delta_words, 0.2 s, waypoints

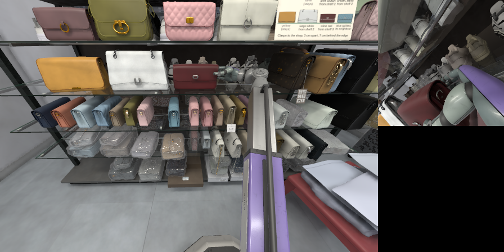R 135 129 741, -100 4 -5, -5 -3 100, 85, tips 15 -3 122, 21 98 121, 4 97 123, -13 98 119, -28 96 101. Base. Head -2 33. Camera 1102, 0 55 84, 100 0 0

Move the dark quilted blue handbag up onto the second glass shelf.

R right 44 near 14 cw 10 tipright 4 open 1t500499500i500499500m500500500r500500500l500499500 B500499500 E500500
